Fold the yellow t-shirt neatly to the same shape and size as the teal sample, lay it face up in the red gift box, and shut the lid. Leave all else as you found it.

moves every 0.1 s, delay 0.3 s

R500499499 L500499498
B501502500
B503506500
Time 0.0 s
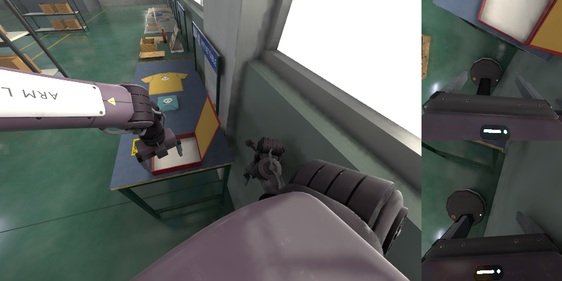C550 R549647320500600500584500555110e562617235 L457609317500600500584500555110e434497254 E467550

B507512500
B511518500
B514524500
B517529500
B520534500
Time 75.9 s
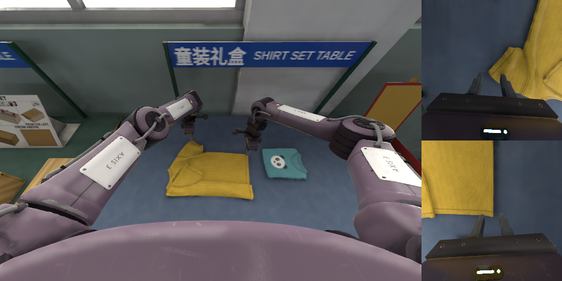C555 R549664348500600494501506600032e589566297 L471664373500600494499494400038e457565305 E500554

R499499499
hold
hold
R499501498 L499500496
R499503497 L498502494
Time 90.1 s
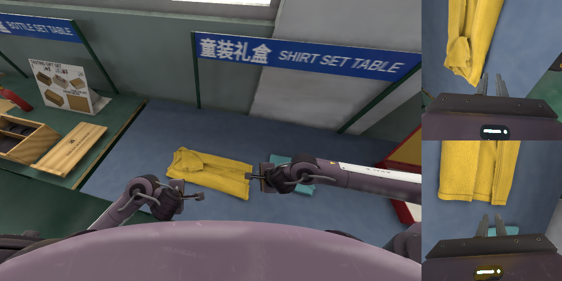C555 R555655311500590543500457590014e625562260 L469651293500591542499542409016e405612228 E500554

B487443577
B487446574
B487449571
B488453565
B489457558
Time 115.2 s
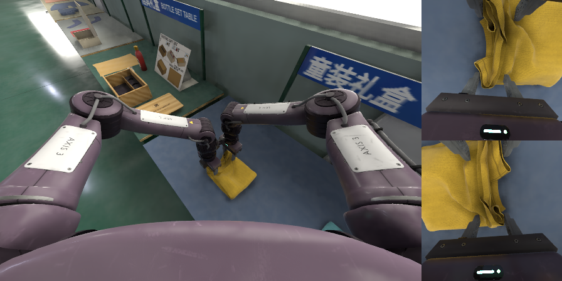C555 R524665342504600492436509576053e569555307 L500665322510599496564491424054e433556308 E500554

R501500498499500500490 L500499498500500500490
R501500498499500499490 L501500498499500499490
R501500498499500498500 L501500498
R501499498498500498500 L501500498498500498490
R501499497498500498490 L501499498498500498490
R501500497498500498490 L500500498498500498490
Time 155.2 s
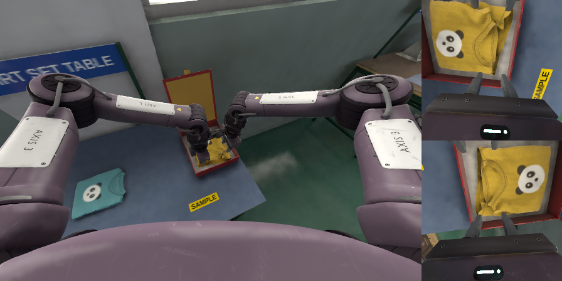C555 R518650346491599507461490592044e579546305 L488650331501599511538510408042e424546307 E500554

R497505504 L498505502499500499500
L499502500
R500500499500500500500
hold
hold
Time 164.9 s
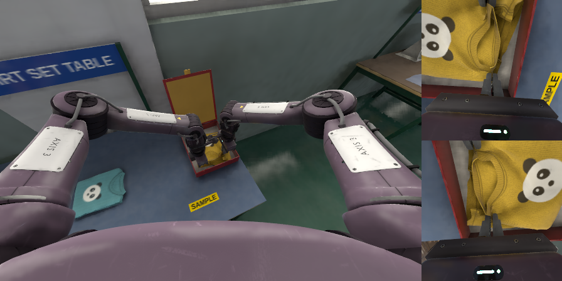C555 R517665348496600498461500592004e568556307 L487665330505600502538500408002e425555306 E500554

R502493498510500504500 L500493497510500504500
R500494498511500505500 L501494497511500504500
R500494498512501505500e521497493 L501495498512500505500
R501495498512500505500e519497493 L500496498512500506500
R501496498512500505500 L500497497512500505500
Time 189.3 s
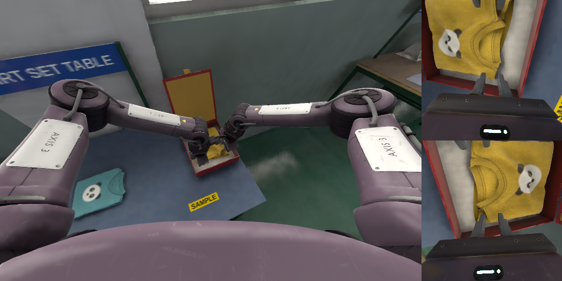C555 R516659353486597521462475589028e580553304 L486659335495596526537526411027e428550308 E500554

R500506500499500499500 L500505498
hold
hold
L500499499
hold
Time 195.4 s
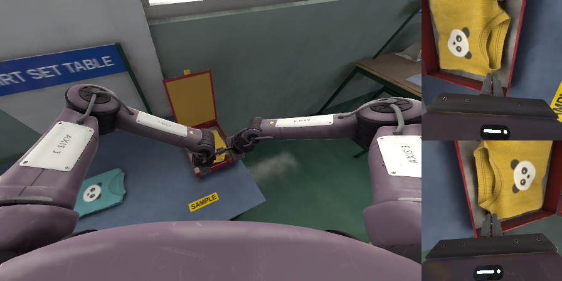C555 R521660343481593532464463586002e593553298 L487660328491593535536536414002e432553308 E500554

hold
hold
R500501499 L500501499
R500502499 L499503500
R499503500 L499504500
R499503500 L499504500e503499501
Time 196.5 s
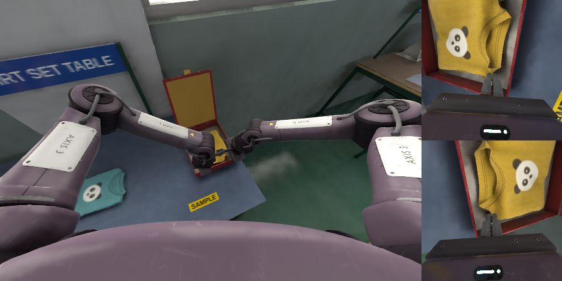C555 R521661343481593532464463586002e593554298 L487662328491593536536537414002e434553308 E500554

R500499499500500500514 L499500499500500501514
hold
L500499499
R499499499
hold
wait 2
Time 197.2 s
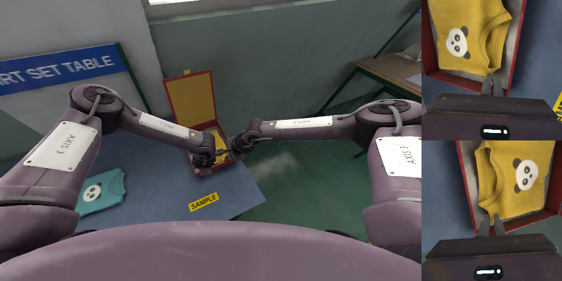C555 R522661343481593532464463586016e593554298 L487662328490593536535537414006e434553309 E500554

hold
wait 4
R500496498 L500495497501500499500
R501492496500500501500 L500490495501500498500
R502486495 L500484494501501497500
R503482493500499501500e507489496 L500480494502502496500
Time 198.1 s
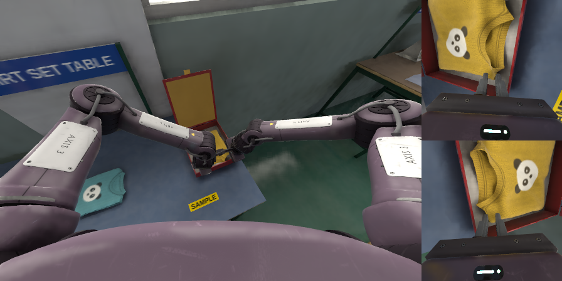C555 R522661343481593532464463586016e593554298 L487661328491593537535537414016e434553308 E500554

R505481493499499502500 L501478496503503494500
R505481494498499503500 L502477499503503493500
R506481495499498504500 L501477501503503492500
R508481496499498504500 L500477502503504492500
R509482497498499503500 L499478503504504492500e473486490
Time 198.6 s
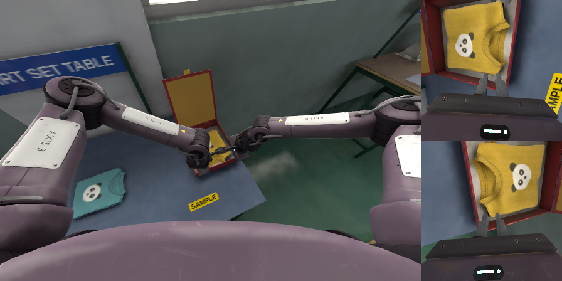C555 R524652340477592531464463586016e600549294 L488650326501591541536538414016e425546307 E500554

R509483497498499503500 L498479504504503492500
R507486498 L498484504502502494500
R505491498500499502500 L498489503501502496500
R503495500500499501500 L499494502
hold
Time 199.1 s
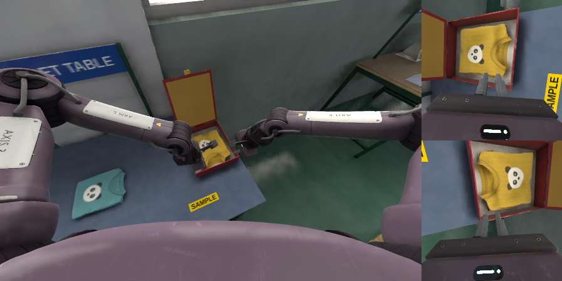C555 R529643339471592528464463586016e608545287 L488640329516588545536538414016e411540302 E500554

hold
hold
hold
hold
L499500498
hold
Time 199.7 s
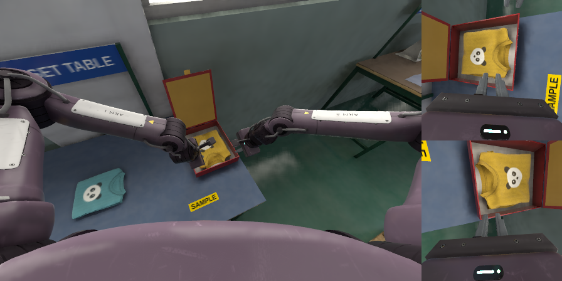C555 R529642339470591527464463585016e609545286 L488639329518587545535537414016e409540301 E500554

L499500498
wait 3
R500499498500500500540 L499496502500500499528
R501498498500500500540 L498491505500500498500
R503497498500500500540 L496485508501501498500
R504496497500500501540 L495481511501501497500
R506495496500500501540 L495476517500501496500
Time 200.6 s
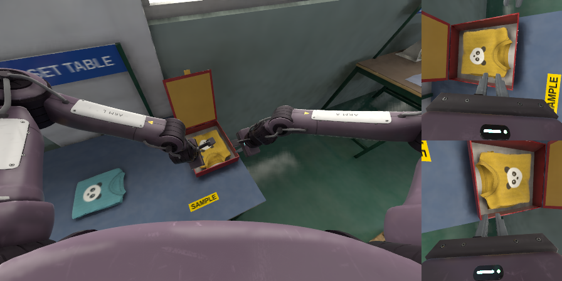C555 R529642339470591527464463586016e609545286 L487638329518587545536537414016e408540301 E500554

R507495496499499501540 L494471521500502495500e484488487
R507495496499499501531 L493469524500502495500e484487486
R507495497 L492468525500502495500e485490486
R508494496500500501500 L492468527500502494500e488493488
R508494496499499502500 L492470527500501494500
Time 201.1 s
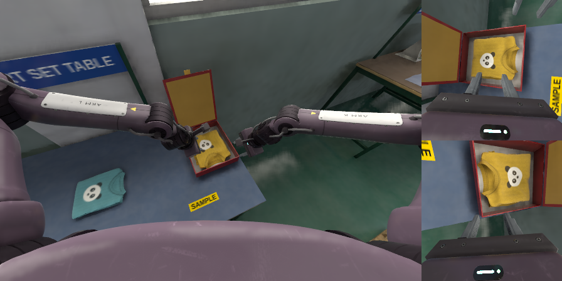C555 R532640338468591526464463586056e612544283 L485627338525586545536535414044e400535295 E500554

R508494496 L492471528500501495500
R508495496500500501500 L493472528500502495500
R508495496500500501500 L493472529501502495500
R507494496499499501500 L492473529501502495500
R508494496499499502500 L492473530500501495500e503494501
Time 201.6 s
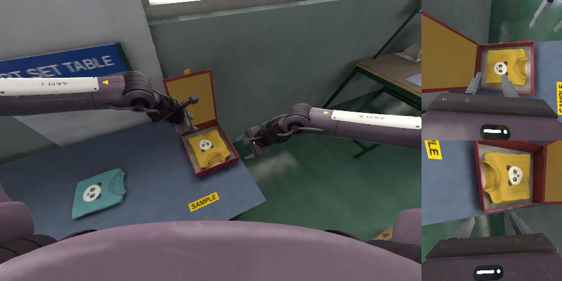C555 R537637336466591525464463586080e616543278 L481610353535583544537531412044e393530289 E500554

R508494496 L492473531499501495500e507493504
R508495496500500501500 L492472531500501495500e509494506
R508494496500499501500 L492472532500501495500
R508494496499499501500 L492473533500501496500
R508494496 L493475534500501496500
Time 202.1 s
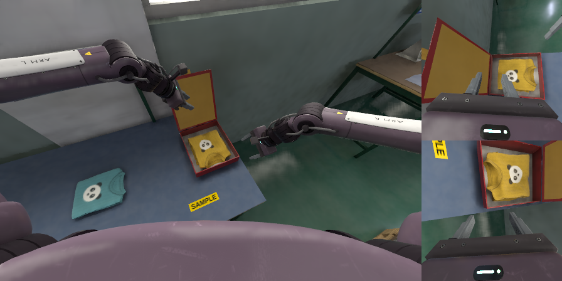C555 R541635334464590524464463586080e619543272 L477595370544579543537527411044e394528288 E500554

R508495496500500501500 L492477535500500496500
R508495496500499502500 L492481535499500495500
R508494496499499502500 L492486535499501495500
R507494496 L492491535500501496500
R507494496500500501500 L492496535500500496500
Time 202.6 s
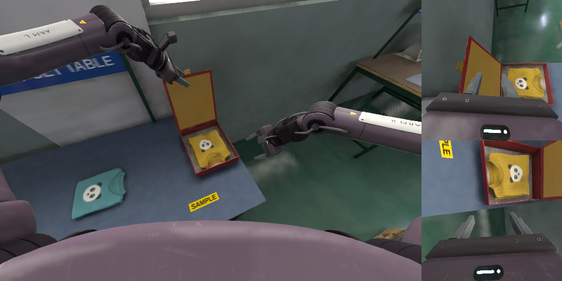C555 R546632333462589523464463586080e622543267 L473582389551575541537524410044e401525293 E500554

R507495496500499501500 L492501534500500496500
R506496496499499501500 L493502529500500496500
R505496497 L494502524500500497500e546519517
R503497498e500496500 L495502517501499498500e539521512
R501497498 L496500508501500499500e530521508
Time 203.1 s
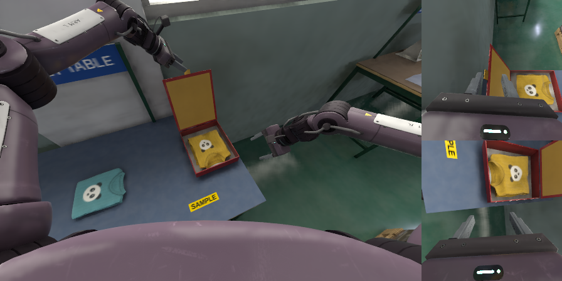C555 R550629331459589522464462585080e625543261 L469578409558572539537519409044e419529303 E500554

L497500501e518514504
R499499498500500500500 Le508507502
L499500496
hold
L499500496
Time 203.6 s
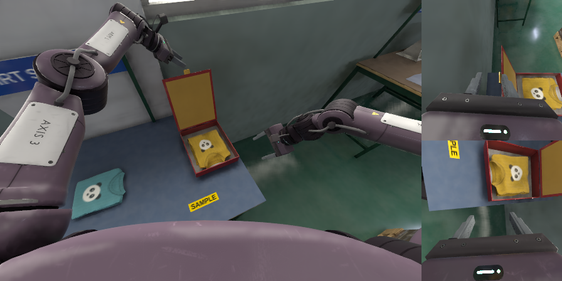C555 R552628330458588521464463586080e625542259 L467579418561570538537517409044e435536308 E500554

L500504495
L502509493
L503515491499500499500
L503518490
L504519490
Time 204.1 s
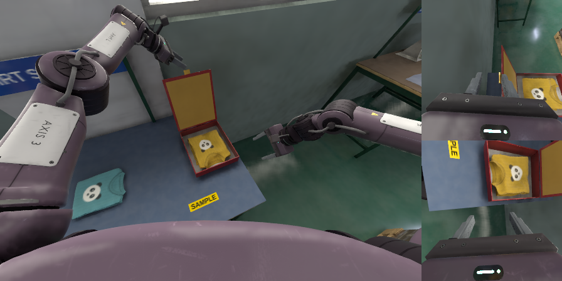C555 R552628330458588521464463586080e625542259 L468581418561570538538517409044e434537308 E500554

L505518490
L504515490
L502511492
L501505495
L500502496499500500500
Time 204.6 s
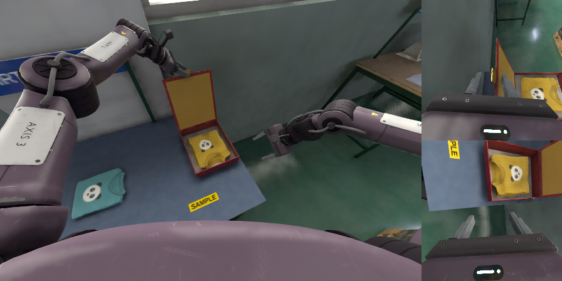C555 R552628330458588521464463586080e625542259 L471591415561570538538516409044e427538307 E500554

hold
hold
hold
hold
L499499496
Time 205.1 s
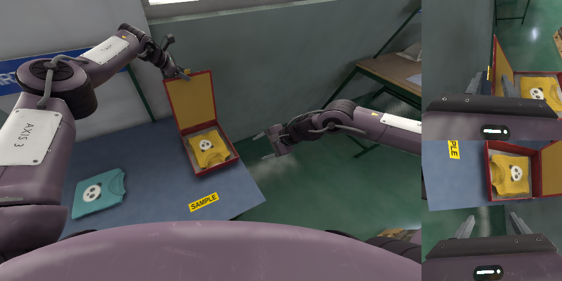C555 R552628330458588521464463586080e625542259 L471593414561570537538515409044e427539307 E500554

L499499495
hold
hold
hold
L500499495501500500486
L502497491
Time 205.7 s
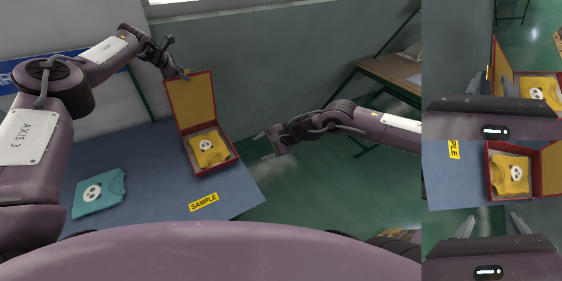C555 R552628330458588521464463586080e625542259 L471593414561570537538515409044e426539307 E500554

L503495486502500501500
L505494482503500502500
L507494477503500502500
L509494473504500503500
L510494471504500503500e476493487
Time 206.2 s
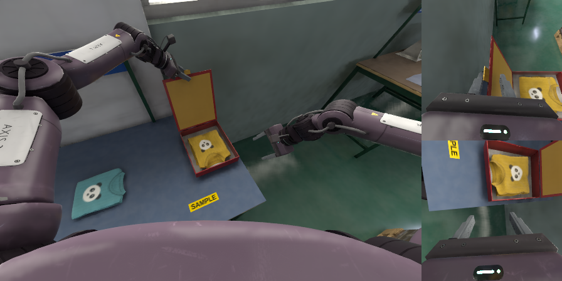C555 R552628330458588521464463586080e625542259 L472591410560570539538518409030e420537305 E500554

L511495470504500503500
L511497470504500503500
L511498470504500503500
L512500471505499503500
L512501471505499504500
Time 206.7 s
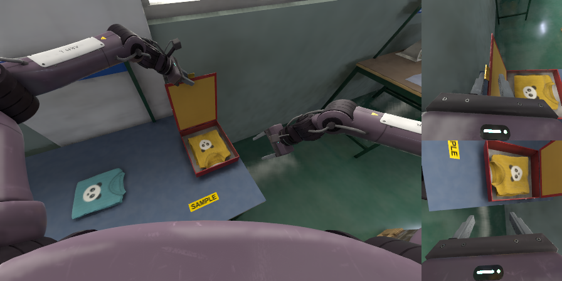C555 R552628330458588521464463586080e625542260 L478589396556570545537528411030e404534297 E500554

L511502470504500504500e493497494
L511503471504500504500e495496495
L511506471505499504500e496498496
L511507471505499504500
L511508472505499504500
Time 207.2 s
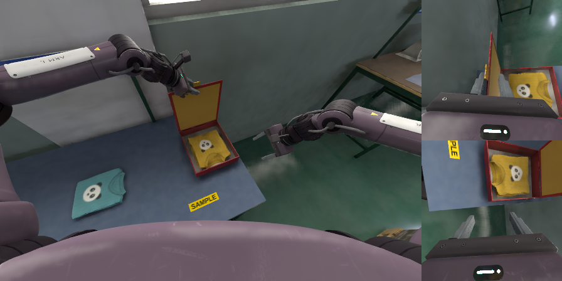C555 R552628331458588521464463586080e625542260 L485590379550569552535539415030e396533291 E500554

L511510472504499504500
L510512473504499504500
L510513473505499504500
L510515474504499504500
L510515474504499504500e510500508
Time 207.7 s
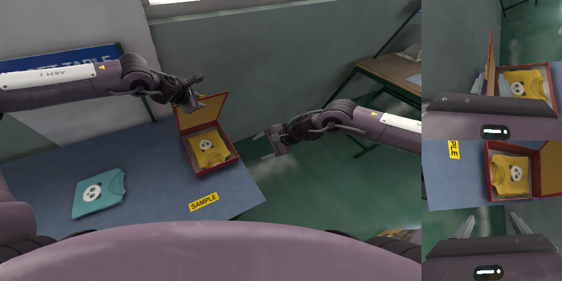C555 R552628331458588521464463586080e625542260 L491594365544568559534548419030e394533290 E500554

L510516475504499504500
L509517476503499504500
L508519477503498504500
L508520477504498504500
L508522478504498504500
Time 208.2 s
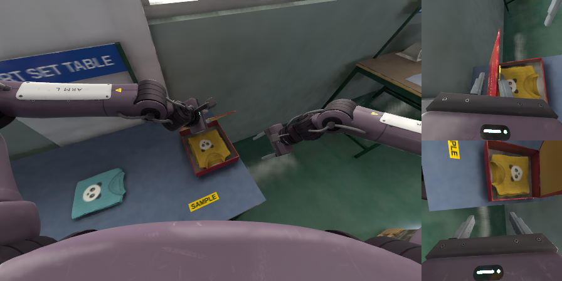C555 R552628331458588521464463586080e625542260 L497604351537566565531557424030e399534294 E500554

L508522480503498504500e524507514
L507523481503498504500
L506524482503498504500
L506526482503498504500
L506526484503498504500
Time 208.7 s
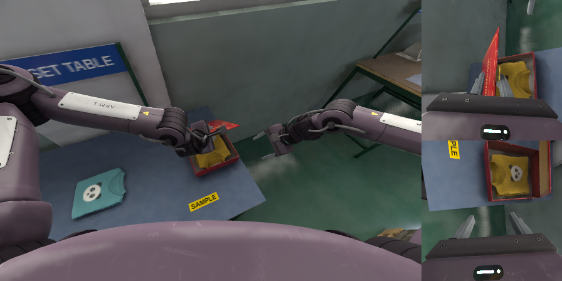C555 R552628331458588521464463586080e625542260 L501615341530564571530564429030e408538301 E500554

L505526484503498503500
L504526485503498503500e523524506
L504526487502498503500e522523504
L504525489502498503500
L502522491502498502500
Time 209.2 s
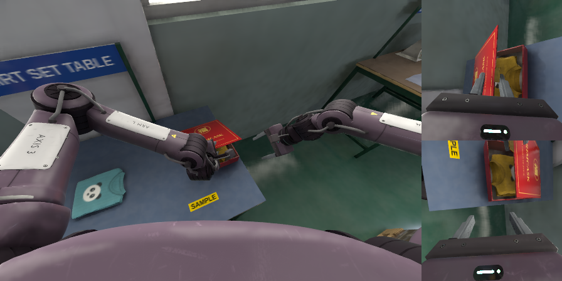C555 R552628331458588521464463586080e625542260 L505631331522562575527570434030e424553307 E500554

L501518493502499501500
L501512495501499501500
L500507496
L499503497
hold
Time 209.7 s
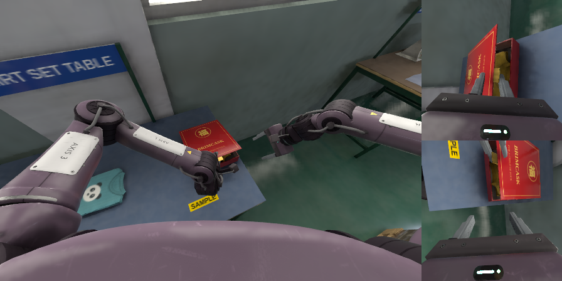C555 R552628331458588521464463586080e625542260 L507643328518560578526574438030e431563307 E500554

L499499499
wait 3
L499499500
L500498501
hold
L499499500
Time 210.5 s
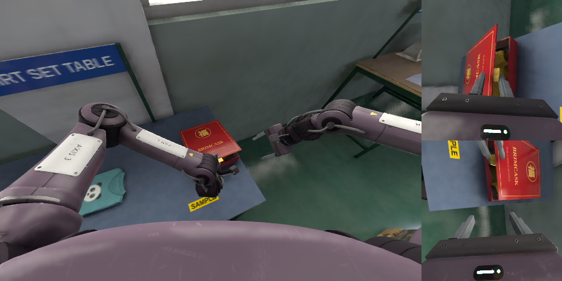C555 R552628331458588521464463586080e625542260 L507644327518560578526573437030e431564307 E500554

hold
hold
L499502498501500501500
L500504497
L501507496
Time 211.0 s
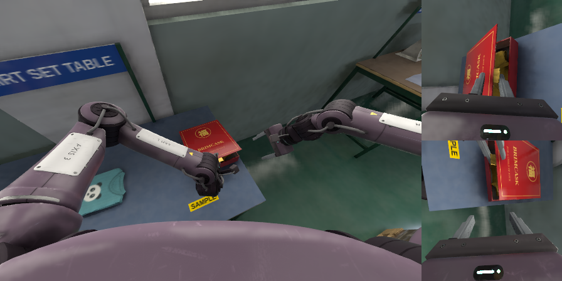C555 R552628331458588521464463586080e625542260 L507644328518560578526573437030e431563307 E500554

L501509496501499501500
L501511495
L501512495501499501500
L500512496501499501500
L500512496
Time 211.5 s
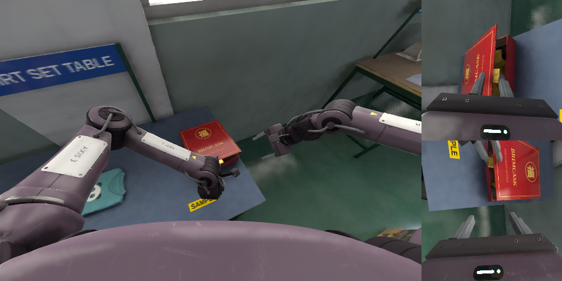C555 R552628331458588521464463586080e625542260 L507648326516559579526575439030e434566307 E500554

L500512497501499501500
L500512497
L499512497
L499510498
L499508499500500501500
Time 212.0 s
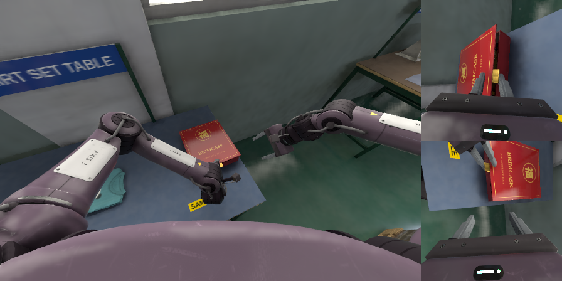C555 R552628331458588521464463586080e625542260 L508655325513558580525576440030e438570306 E500554

L499505499
L499503498500500500500
hold
hold
hold
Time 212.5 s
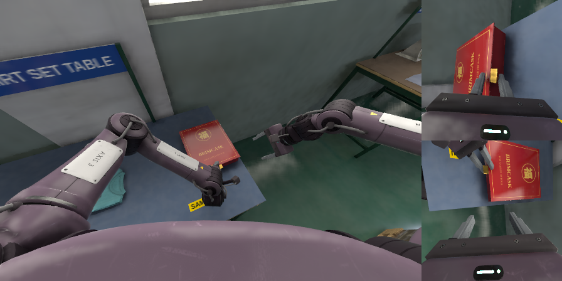C555 R552628331458588521464463586080e625542260 L508660325513558580524577441030e442571306 E500554

hold
Le493502499
Le487504498
Le486504498
Le488503497
Le490502498
Le491502498
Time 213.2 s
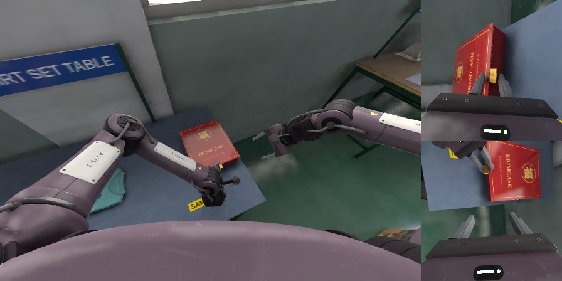C555 R551628331458588521464463586080e625542260 L508660325512558580525577441030e437573305 E500554

L500499499500500500534e492503498
L499499497e495503498
L497499493e498500501
L495498488500500499500e497499500
L493496485499500499500
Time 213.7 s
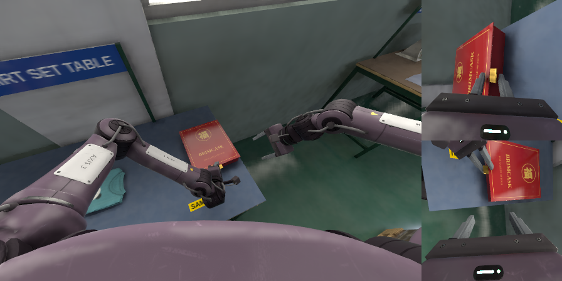C555 R552628331458588521464463586080e625542260 L508660325512559580525576440030e433575304 E500554

L488495483497500499500
L485491483495499499500
L483485483493498499500
L481480484491497499500
L482478486491497499500
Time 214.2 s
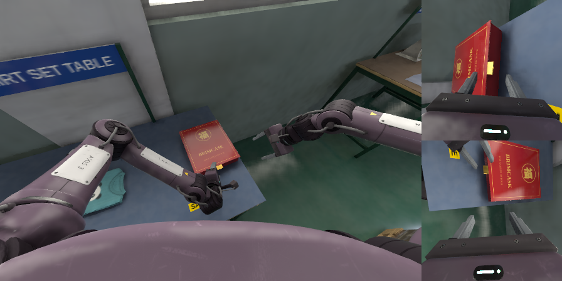C555 R552628331458588521464463586080e625542260 L505658318513560579525575439064e429574303 E500554

L483479487491497499500
L484481489491498500500
L485484492492498500500
L486486494493498500500
L486487496493499500500
